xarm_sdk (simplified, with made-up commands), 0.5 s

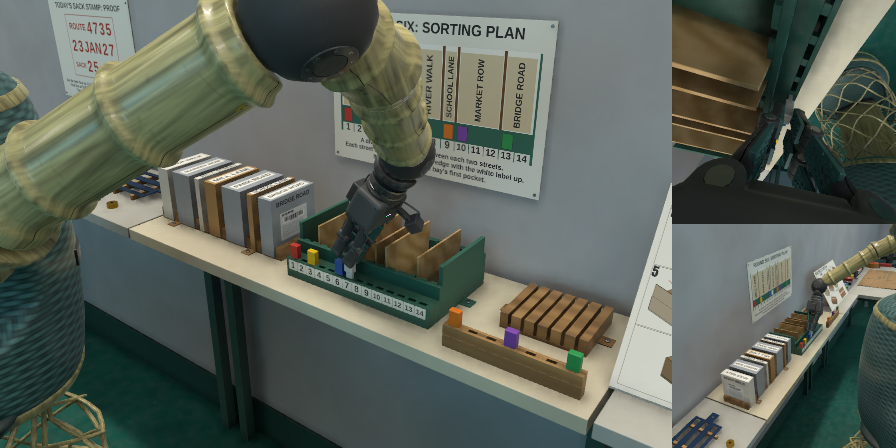R 641 -34 94, -27 42 -87, -85 -52 1, 11. Base. Camera 294 -976 585, 30 87 -40, 94 -33 -3
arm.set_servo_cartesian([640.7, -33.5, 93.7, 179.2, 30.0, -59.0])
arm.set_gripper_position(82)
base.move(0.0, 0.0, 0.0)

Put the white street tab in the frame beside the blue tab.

arm.set_servo_cartesian([640.8, -33.9, 82.8, 179.1, 30.0, -58.9])
arm.set_gripper_position(159)
